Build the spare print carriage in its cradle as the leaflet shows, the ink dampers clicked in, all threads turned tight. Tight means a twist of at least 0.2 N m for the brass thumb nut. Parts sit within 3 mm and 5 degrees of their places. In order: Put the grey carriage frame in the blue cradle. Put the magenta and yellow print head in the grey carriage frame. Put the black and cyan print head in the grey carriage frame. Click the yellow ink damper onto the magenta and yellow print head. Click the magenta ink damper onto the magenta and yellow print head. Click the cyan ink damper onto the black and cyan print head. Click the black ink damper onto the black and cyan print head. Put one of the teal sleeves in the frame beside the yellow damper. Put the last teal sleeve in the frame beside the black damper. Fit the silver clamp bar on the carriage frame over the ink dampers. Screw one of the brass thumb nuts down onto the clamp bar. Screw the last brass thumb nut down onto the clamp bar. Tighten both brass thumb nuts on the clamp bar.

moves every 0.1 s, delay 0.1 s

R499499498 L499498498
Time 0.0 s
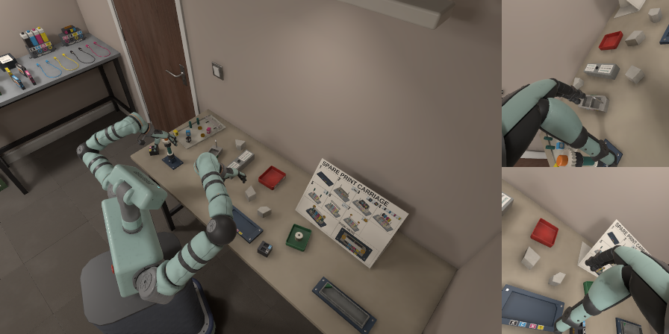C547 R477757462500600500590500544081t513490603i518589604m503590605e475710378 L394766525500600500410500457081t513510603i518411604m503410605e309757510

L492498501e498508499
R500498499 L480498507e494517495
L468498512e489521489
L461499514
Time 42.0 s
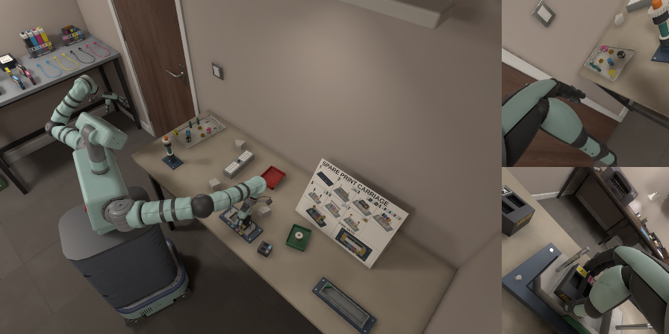C547 R488818452501600498432499427044t513511604i518568605m503568605e450750429 L314765600500600500413500451081t513510603i518411604m503410605e245768563

R499500499
hold
R499499499
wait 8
Rt500513498i499492499m501495499
Rt500499500i500499500m500499500
Ri500501500m500501500
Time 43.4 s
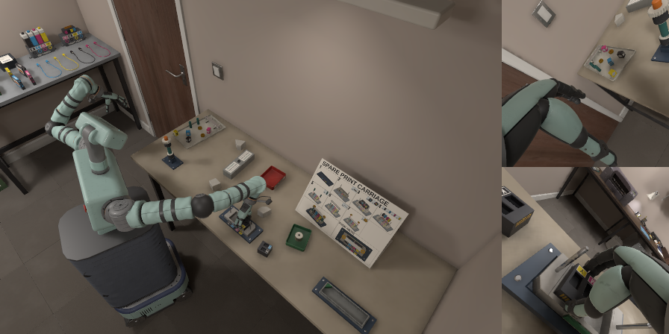C547 R488818452501600498432499427045t513510604i518568605m504568605e450750429 L314765600500600500413500451081t513510603i518411604m503410605e245768563

Rt500499500i500502500m500502500
Rt500499500i500503500m500503500
Rt500499500i500503500m500504500
Rt500492500i500508500m500510500
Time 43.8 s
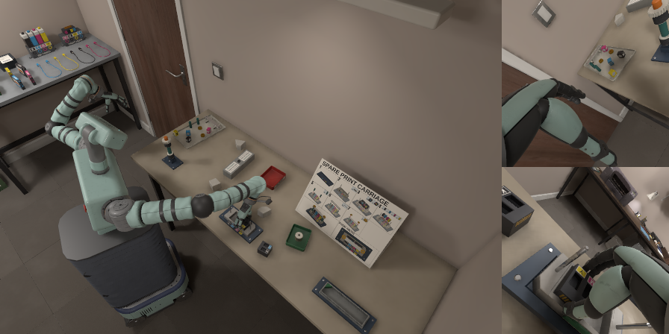C547 R488818452501600498432499427050t513508604i518570605m503570605e450750429 L314765600500600500413500451081t513510603i518411604m503410605e245768563

Rt500491500i500509500m500514500
Rt500493500i500506500m500509500
Rt500497500m500501500
hold
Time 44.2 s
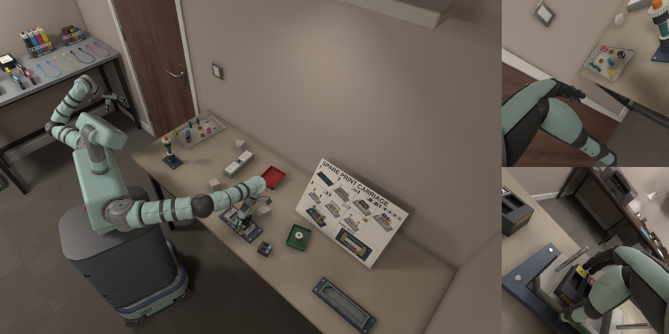C547 R488818452501600498432499427068t513499604i518579605m503581605e450750429 L314765600500600500413500451081t513510603i518411604m503410605e245768563

R499498499
R499492499500497500500t500501500
R500482498500492500500m500499500
R502474496501484500500
R504468492501475500500
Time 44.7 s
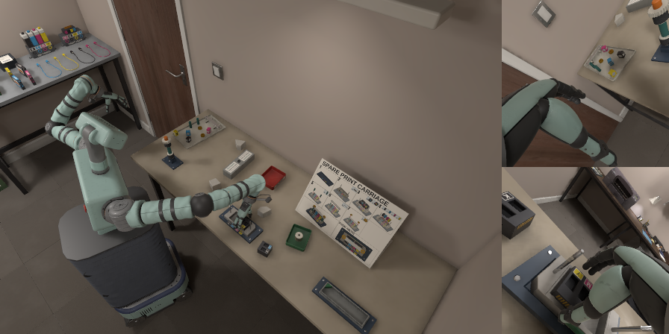C547 R489813452501600498439499421067t513500604i518579605m503579605e449745428 L314765600500600500413500451081t513510603i518411604m503410605e245768563

R509469486500469500500
R515475479500467500500
R519483474500466501500
R522490471500465501500
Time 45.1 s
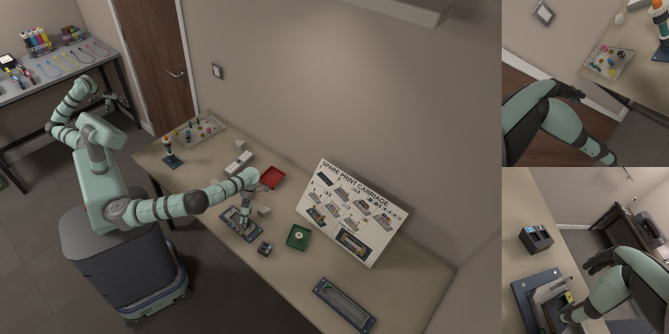C547 R494801445501600500482500402067t513500604i518579605m503579605e446734419 L314765600500600500413500451081t513510603i518411604m503410605e245768563

R523496470500466500500
R523500469500466500500
R522505470500466500500
R520512472501466500500
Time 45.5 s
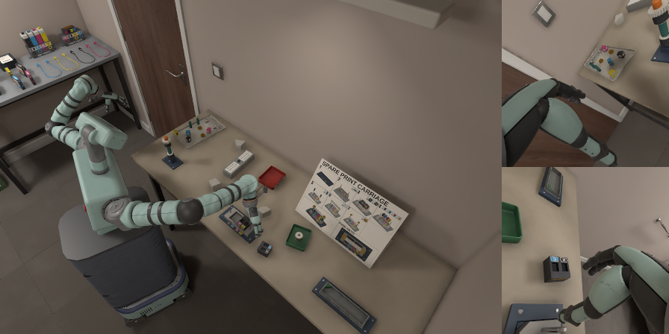C547 R504800432500600500535500406067t513500604i518579605m503579605e443733405 L314765600500600500413500451081t513510603i518411604m503410605e245768563

R517519477501466500500
R512525483500468499500
R507526490501473499500
R503522495501480500500
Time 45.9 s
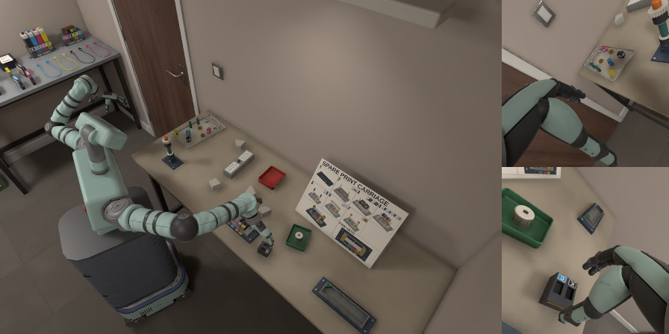C547 R511810424499600499576500435067t513500604i518579605m503579605e440738393 L314765600500600500413500451081t513510603i518411604m503410605e245768563

R500514498501488500500
R499505499501495499500
R499500499
R499499499500500500500
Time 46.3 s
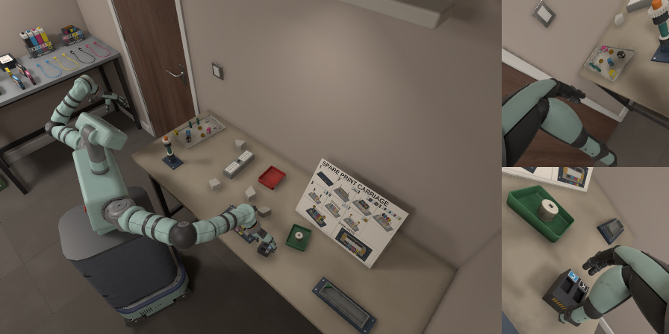C547 R512815423500600500586500448067t513500604i518579605m503579605e439740391 L314765600500600500413500451081t513510603i518411604m503410605e245768563

hold
hold
R499505499500501500500
R499511499
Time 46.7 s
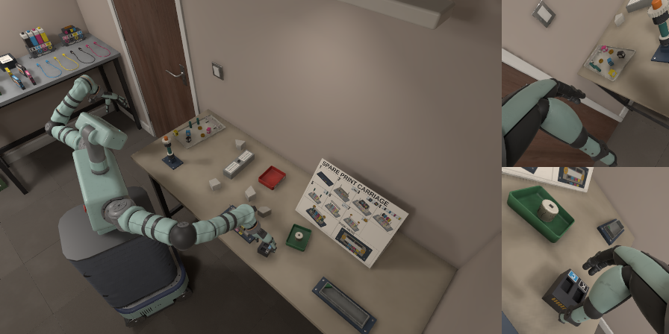C547 R512816423500600500585500448067t513500604i518579605m503579605e439741391 L314765600500600500413500451081t513510603i518411604m503410605e245768563

R499511499
R499509499
R499505499
hold
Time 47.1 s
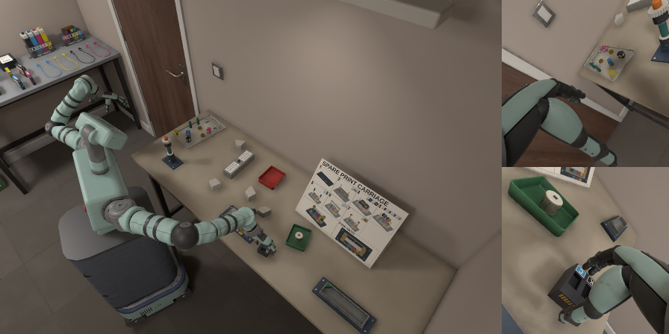C547 R511821423500600500585500448067t513500604i518579605m503579605e440742392 L314765600500600500413500451081t513510603i518411604m503410605e245768563

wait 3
Rt500505500i500495500m500495500
hold
Rt500505500i500495500m500495500
Rt500505500i500495500m500495500
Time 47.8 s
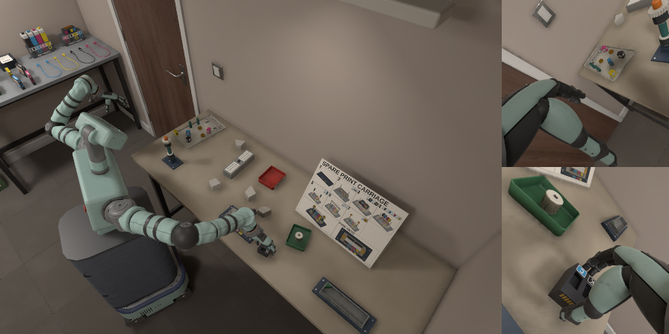C547 R512821423500600500585500448058t513504604i518575605m503575605e440742392 L314765600500600500413500451081t513510603i518411604m503410605e245768563

Rt500505500i500495500m500495500
Rt500505500i500495500m500495500
Rt500505500i500495500m500495500
Rt500500501i500495500m500495500
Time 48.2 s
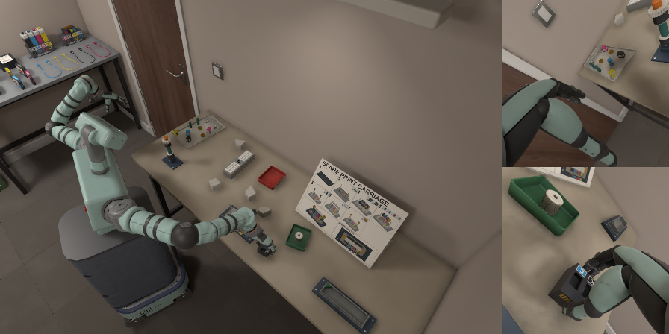C547 R512821423500600500585500448048t513509604i518569605m504569605e440742392 L314765600500600500413500451081t513510603i518411604m503410605e245768563

Rt500505500i500497500m500499500
Rt501515498i500493499m500497499
Rt502526495i499488498m500495498
Rt502526495i499485498m500492498
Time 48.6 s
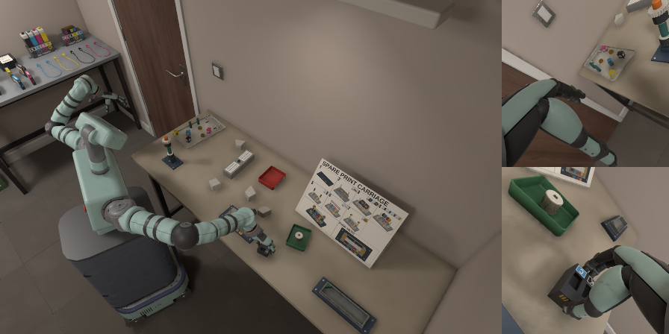C547 R511821423500600500585500448045t513511604i518568605m504569605e440742392 L314765600500600500413500451081t513510603i518411604m503410605e245768563

R499491500t501525495i499482497m500490498
R499479500
R499466500500504500500
R498455500500509500500t502526494i500483497
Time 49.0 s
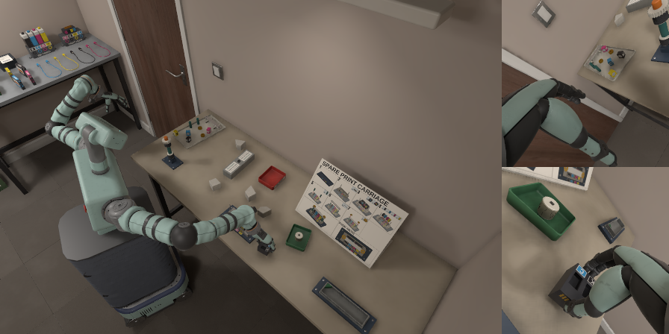C547 R512813423500600500584500446044t513511605i517567605m503568605e439739391 L314765600500600500413500451081t513510603i518411604m503410605e245768563

R494453506500517500500
R487458515500527500500
R480467523500533500500
R474478530499535500500
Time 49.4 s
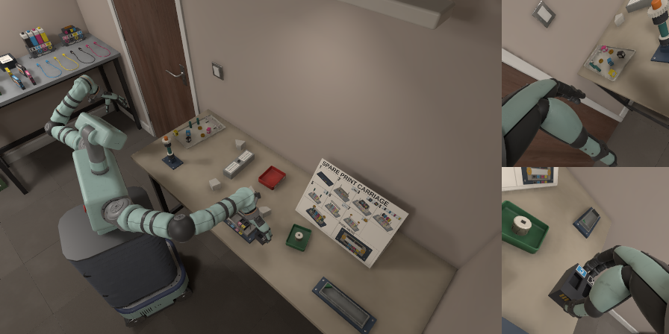C547 R506795429500600501559501419044t513511605i518568605m503568605e439732398 L314765600500600500413500451081t513510603i518411604m503410605e245768563

R470487535499535500500
R469493536500535501500
R468498535500535501500
R468502535500535500500
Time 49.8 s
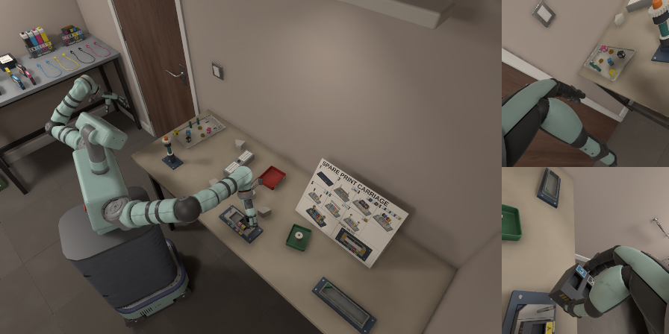C547 R493792444500600500509500400044t513511604i518568605m503568605e443728414 L314765600500600500413500451081t513510603i518411604m503410605e245768563

R470508534500535500500
R472516532500535501500
R476524527500534501500
R482532519500532501500
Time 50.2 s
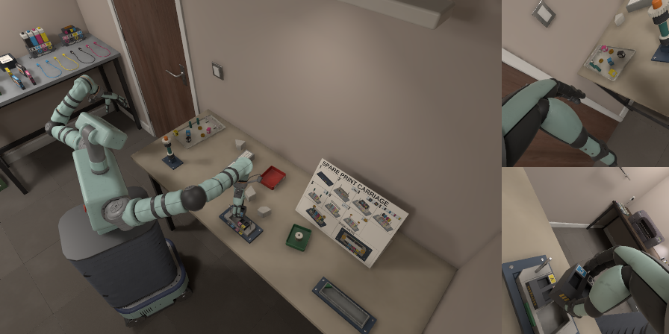C547 R482799459500600500458500409044t513511604i518568605m503568605e446735426 L314765601500600500413500451081t513510603i518411604m503410605e245768563

R489532510500527501500
R495527504500521500500
R497517500501513500500
R498507499501505500500
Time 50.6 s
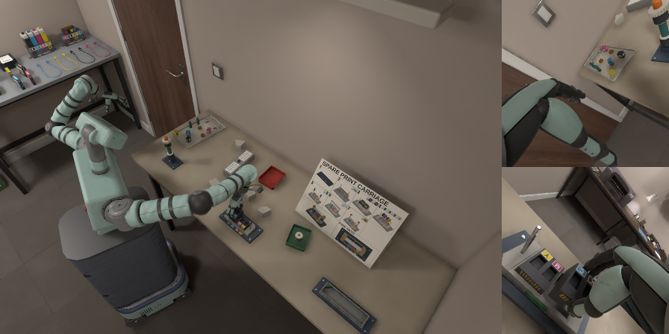C547 R479811462500600500432499427044t513511604i518568605m503568605e449746428 L314765600500600500413500451081t513510603i518411604m503410605e245768563

hold
hold
hold
R499500498
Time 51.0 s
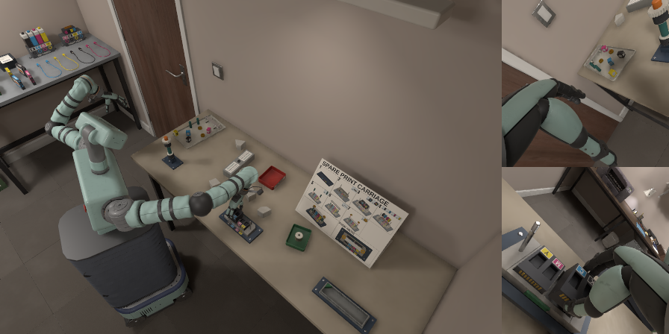C547 R479811462500600500431500428044t513511604i518568605m503568605e449746428 L314765600500600500413500451081t513510603i518411604m503410605e245768563

R499501498499500499500
R499503499
R499504499
R499503499
